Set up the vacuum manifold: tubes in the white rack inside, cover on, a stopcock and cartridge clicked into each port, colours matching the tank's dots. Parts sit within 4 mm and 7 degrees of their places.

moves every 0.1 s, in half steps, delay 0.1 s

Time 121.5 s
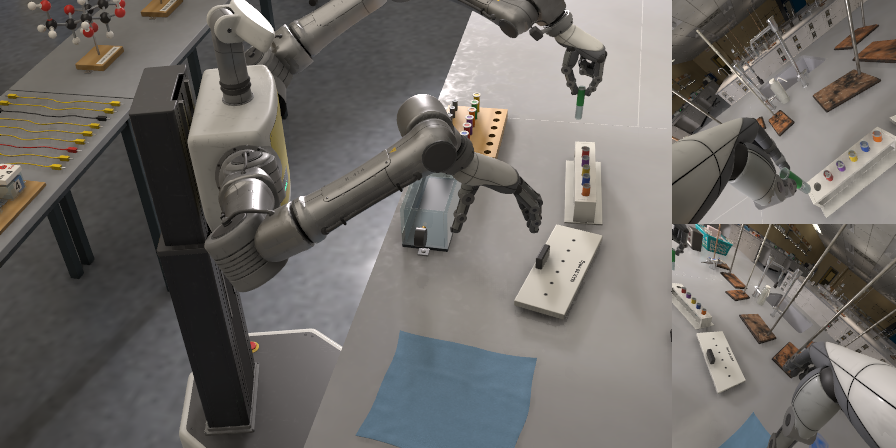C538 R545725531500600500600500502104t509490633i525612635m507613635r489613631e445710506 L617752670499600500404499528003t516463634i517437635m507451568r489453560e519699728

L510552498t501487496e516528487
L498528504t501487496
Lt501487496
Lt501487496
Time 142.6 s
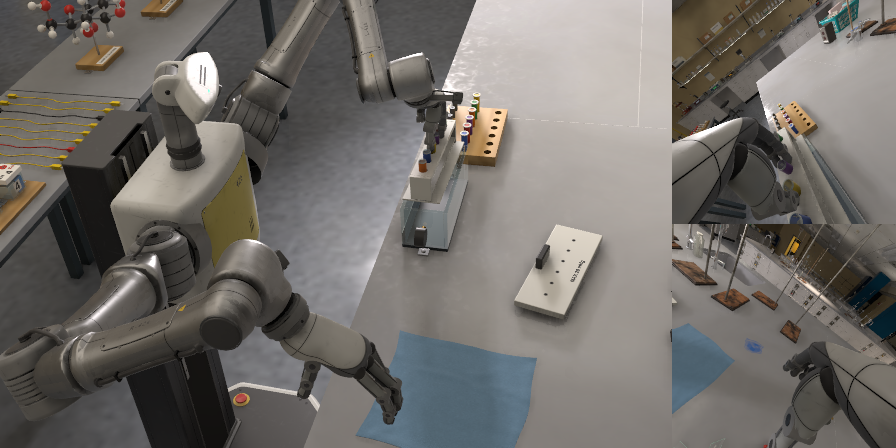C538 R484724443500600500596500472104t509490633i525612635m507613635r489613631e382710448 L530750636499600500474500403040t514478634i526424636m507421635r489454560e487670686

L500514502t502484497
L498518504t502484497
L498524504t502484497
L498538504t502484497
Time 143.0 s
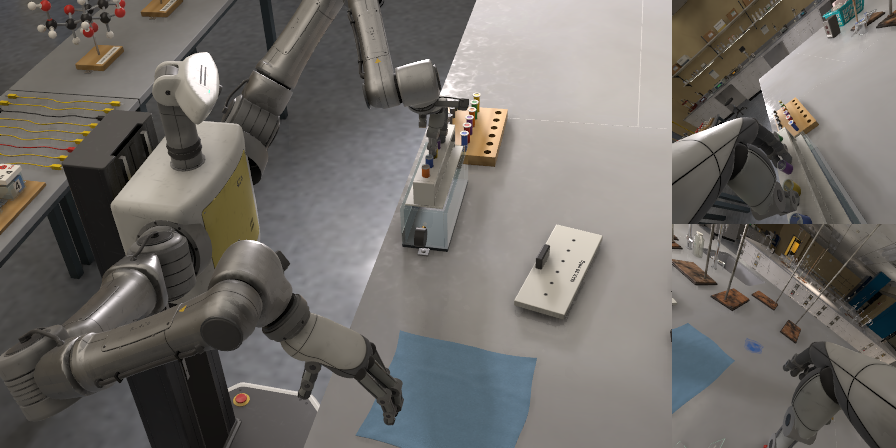C538 R485725443500600500596500472104t509490633i525612635m507613635r489613631e382710448 L530754636497600501476500403040t514478634i526424636m507421635r489454560e489671685

L498554502t502484497
L500562502
L500564502e528516481
L498560504
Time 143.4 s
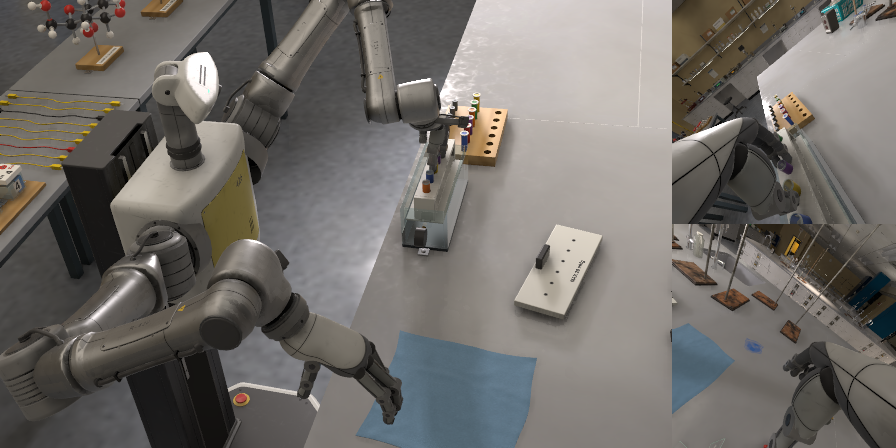C538 R485725443500600500596500472104t509490633i525612635m507613635r489613631e382710448 L530764636497600501476500403040t514478634i526424636m507421635r489454560e493674683

L496552504
L498538502
L498524502
L498510502
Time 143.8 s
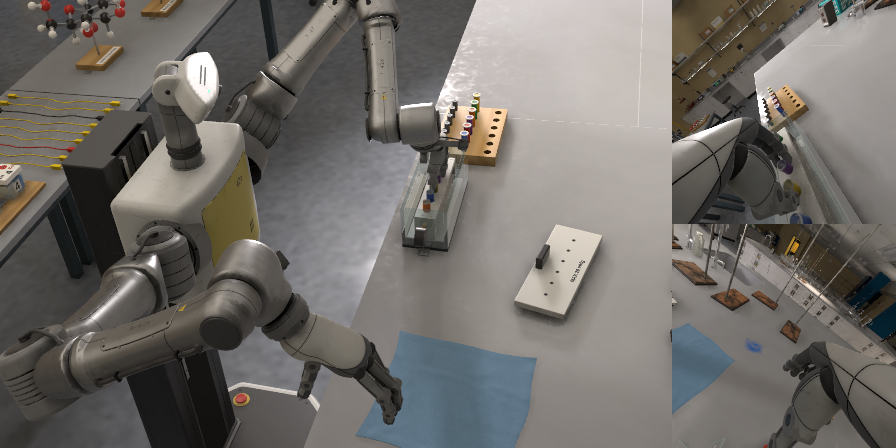C538 R485725443500600500596500472104t509490633i525612635m507613635r489613631e382710448 L530777636497600501476500403040t514478634i526424636m507421635r489454560e499678679

L498502504
hold
hold
hold
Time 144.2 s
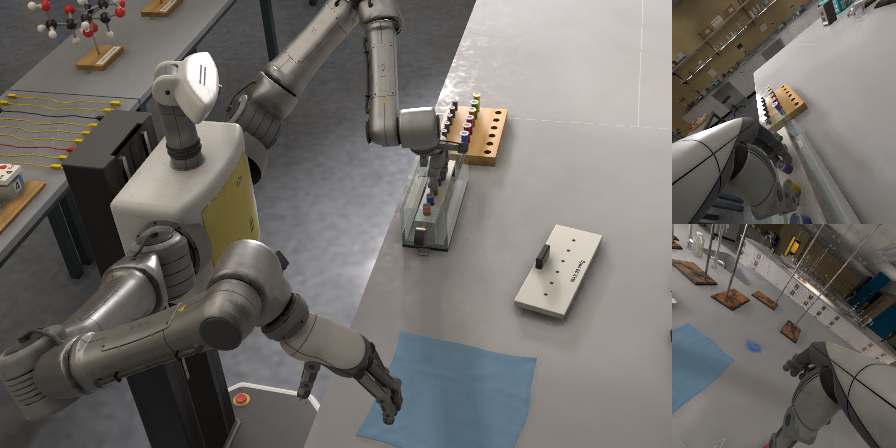C538 R484725443500600500596500472104t509490633i525612635m507613635r489613631e382710448 L530778636497600501476500403040t514478634i526424636m507421635r489454560e499679680

hold
hold
hold
hold
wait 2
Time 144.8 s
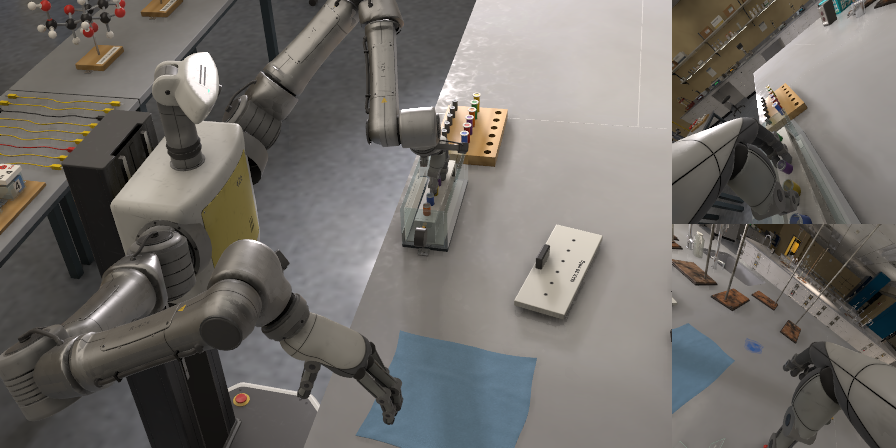C538 R485725443500600500596500472104t509490633i525612635m507613635r489613631e382710448 L530778636497600501476500403040t514478634i526424636m507421635r489454560e499679680

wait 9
L500498502t502491498i499504499m500504499
L500496502t500499500i500501500m500501500
Lt500501500i500499500m500499500
hold
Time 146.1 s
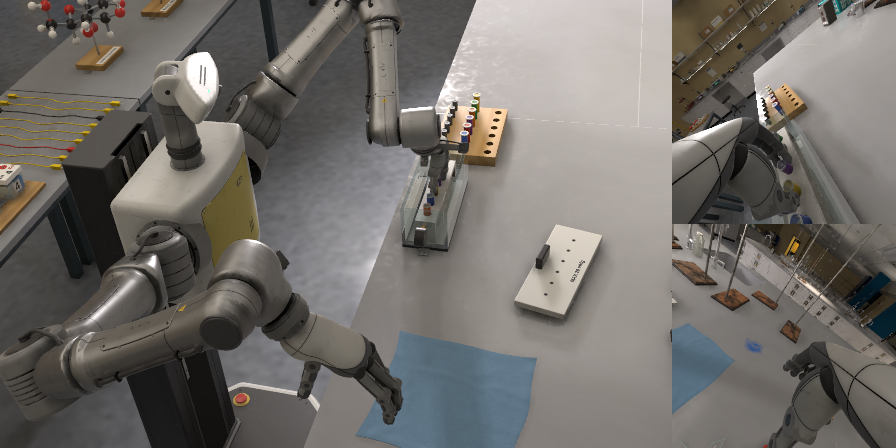C538 R485725443500600500596500472104t509490633i525612635m507613635r489613631e382710448 L530777636497600501476500403042t514479634i526423636m507420636r489454560e499678680

Lt500501500i500499500m500499500
Li500499500m500499500
Lt499504500i500495500m500495500
L498498502t499507500i499488500m500491500r500502505
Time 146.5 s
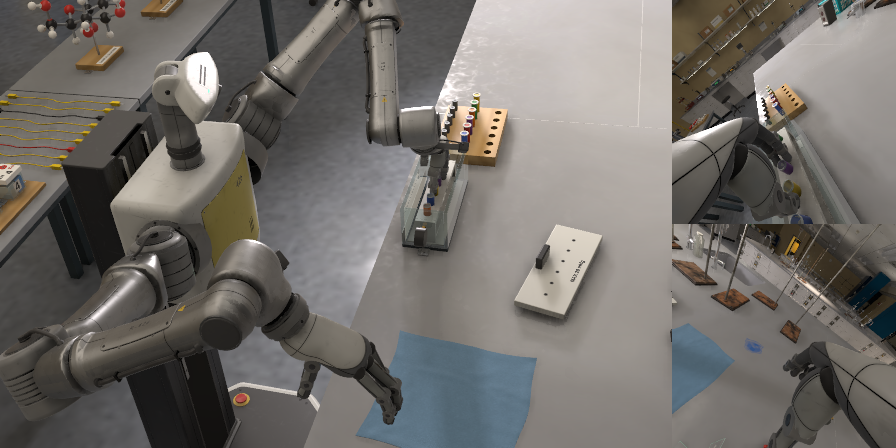C538 R484725443500600500596500472104t509490633i525612635m507613635r489613631e382710448 L530777636497600501476500403045t513481634i526421636m507418636r489454560e499678680

L498488502t499505500i499491500m500493500r500501506
L498474504i500495500m500494500r500501506
L498456504m500499500r500501506
L498444504i500501500m500502500
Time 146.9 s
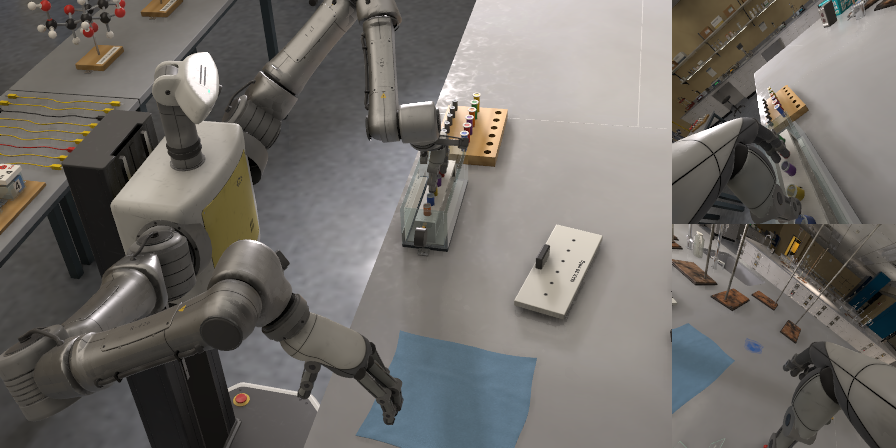C538 R485725443500600500596500472104t509490633i525612635m507613635r489613631e382710448 L530772636497600500476500403059t513486634i526412636m507410635r489455567e496676681

L498450502r500501504
L500464502
L500480502
hold
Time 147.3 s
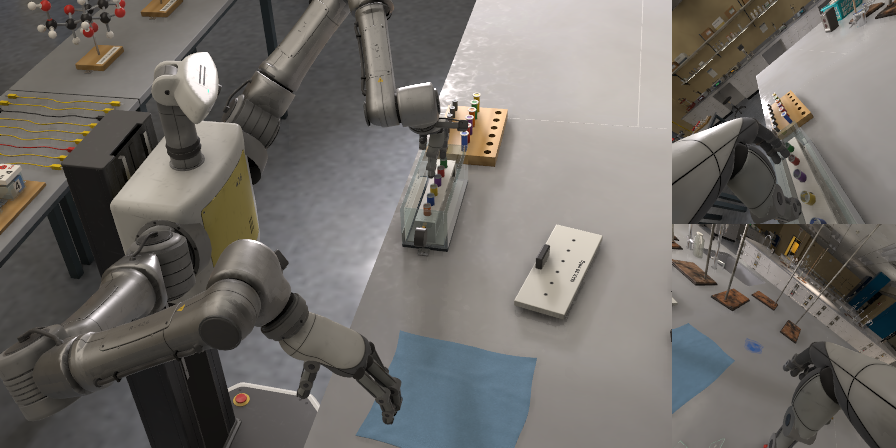C538 R484725443500600500596500472104t509490633i525612635m507613635r489613631e382710448 L530764636497600500476500403057t513486634i526413636m507413636r489456571e493674683

hold
hold
L500480500t500502500i500498500m500498500
L507458495500504500500t499505500i500495500m500495500
L522442478500516500500t499508500i500491500m500491500
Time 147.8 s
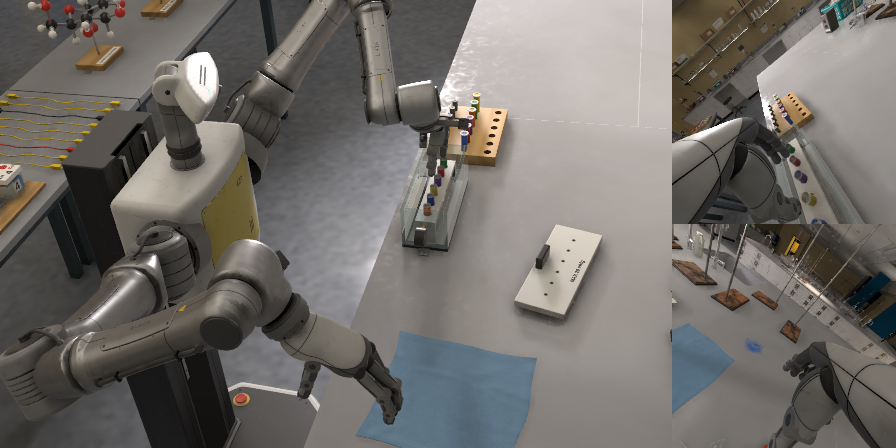C538 R485725443500600500596500472104t509490633i525612635m507613635r489613631e382710448 L530762636497600501476500403058t513486634i526412636m507412636r489456571e492673683

L541436458500530500500t498510500i500490500m500489500
L556448442500546498500t498511500i500489500m500489500e507492471
L567466433498560498500t498511500i500489500m500489500e517502472
L570482431498568498500t498511499i500489499m500489499
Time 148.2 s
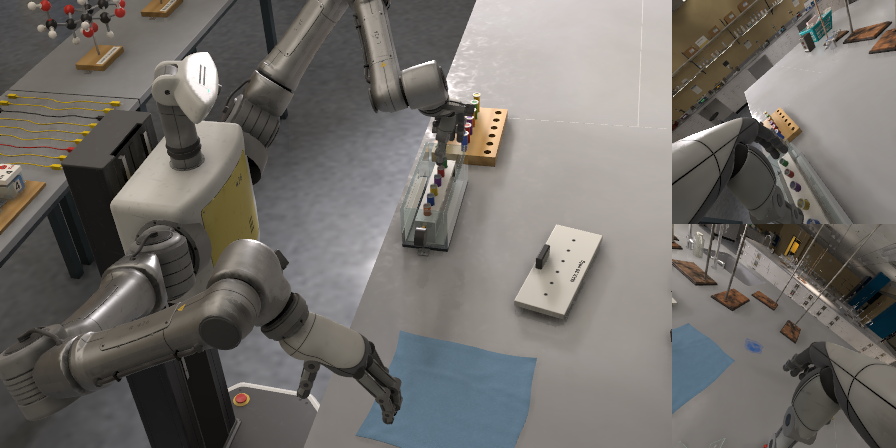C538 R484725443500600500596500472104t509490633i525612635m507613635r489613631e382710448 L540750625498600501451500413084t510499634i526399636m507399636r489456571e492671678

L565494432498570498500t499509499i500491499m500490500
L561504436496570498500t499506499
L561510438496570498500m500497500
L561516440496570498500e530534501
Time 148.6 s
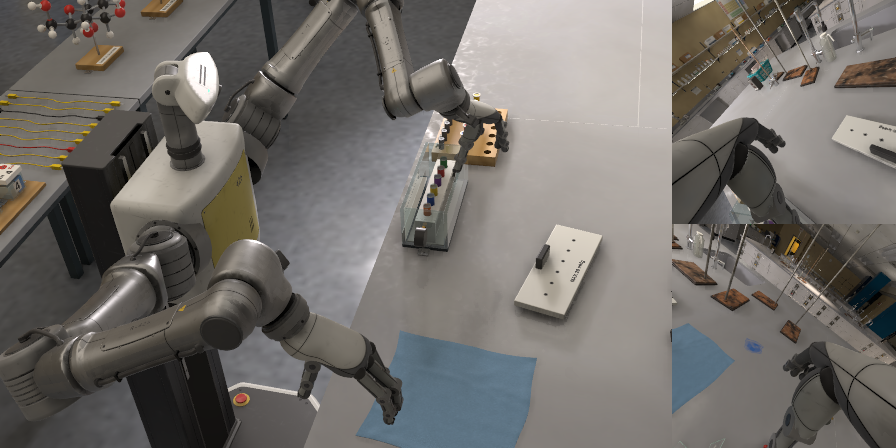C538 R485725443500600500596500472104t509490633i525612635m507613635r489613631e382710448 L554749611498600502415499448104t509510633i526388635m507388636r489456571e499677677

L559522440496572498500e530536499
L561530438496570498500e536542498
L563538436496570498500e541548492
L563550436494566499500e546554483
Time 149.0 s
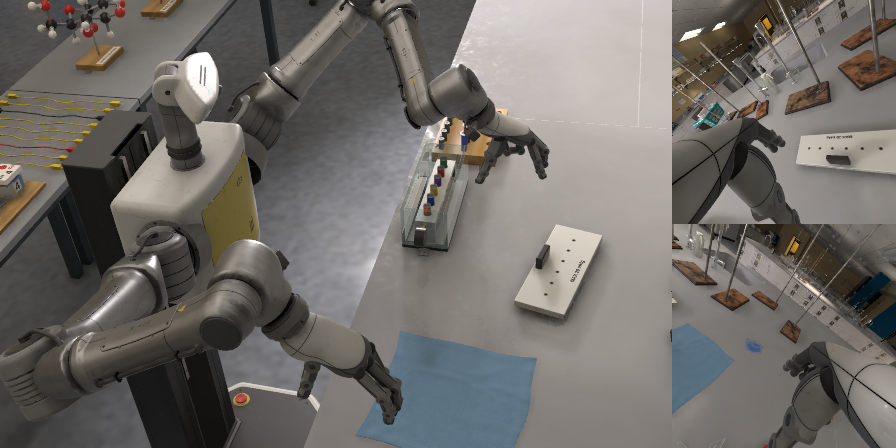C538 R484724443500600500596500472104t509490633i525612635m507613635r489613631e382710448 L568754597499600502400499496104t509510633i526388635m507387635r489456571e506684675

L561560436494562499500e549560475
L556570442496552498500e548562469
L549582451496542498500e546564465
L538590462496530498500e542566468
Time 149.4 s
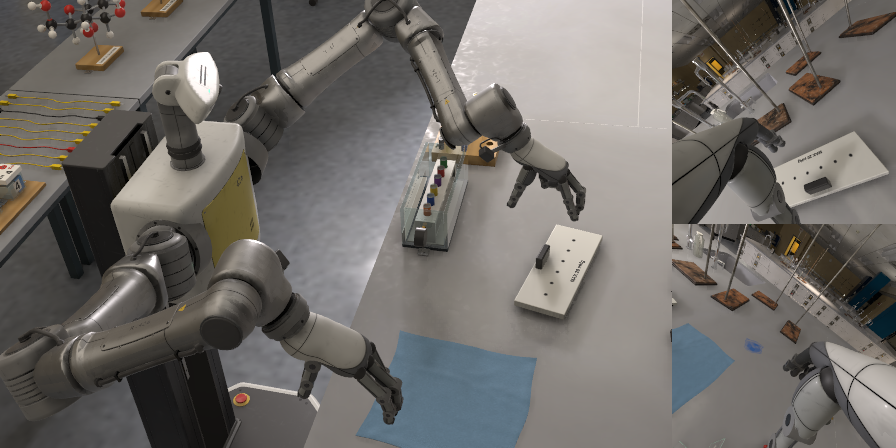C538 R485725443500600500596500472104t509490633i525612635m507613635r489613631e382710448 L581767583499600502407499537104t509510633i526388635m507387635r489456571e515696668

L525592474496520498500e537564474
L511578487e526550483
L502554498
L498530502498502500500
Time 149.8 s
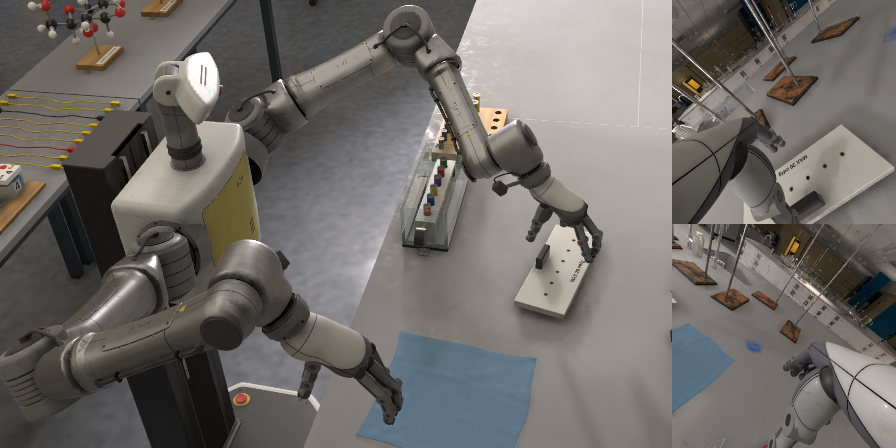C538 R485725443500600500596500472104t509490633i525612635m507613635r489613631e382710448 L586784578500600501413500548104t509510633i526388635m507387635r489456571e521706665

hold
hold
hold
hold
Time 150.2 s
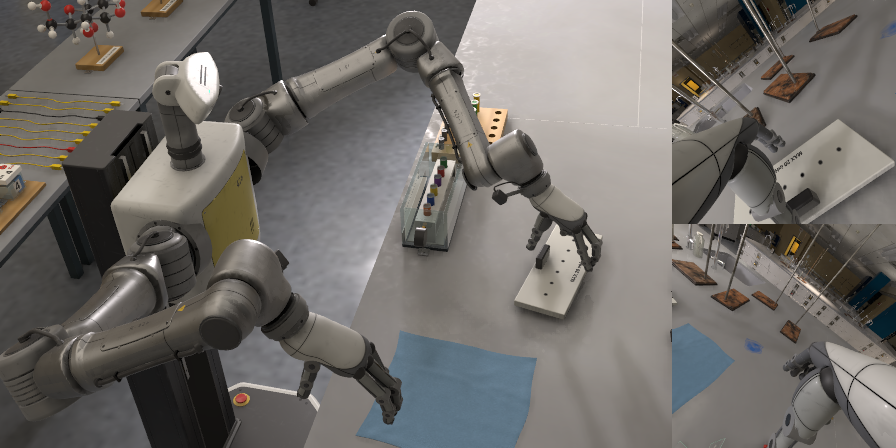C538 R484725443500600500596500472104t509490633i525612635m507613635r489613631e382710448 L586787578500600500413500549104t509510633i526388635m507387635r489456571e521707665

L500514502
L502530502
L502538502
L500532502
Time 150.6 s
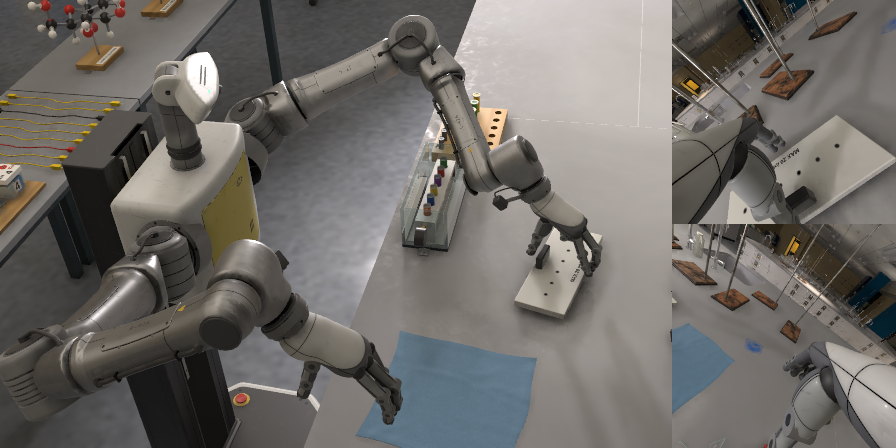C538 R485725443500600500596500472104t509490633i525612635m507613635r489613631e382710448 L586792578500600500413500549104t509510633i526388635m507387635r489456571e522710664

L498520504
hold
hold
hold
